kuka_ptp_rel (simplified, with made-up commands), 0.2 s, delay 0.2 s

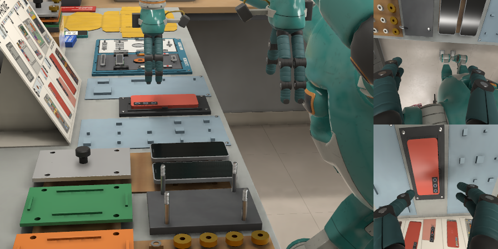R joints 127 73 -76 109 107 -95 -24, 488 -179 95, 1 0 -100, 1 100 0, 84, tips 0 -51 145, 12 50 147, -12 49 147. L joints 134 93 -52 134 -43 107 -8, 293 228 200, 0 0 -100, 0 -100 0, 126, tips 0 75 145, 12 -74 147, -12 -74 147. Torso joints 334. Base. Camera 561 1205 526, -10 -92 -38, -99 11 1

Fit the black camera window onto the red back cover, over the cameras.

R: PTP_REL {A1 1.48, A2 0.58, A3 1.30, A4 0.85, A5 1.97, A6 -1.73, A7 1.25}
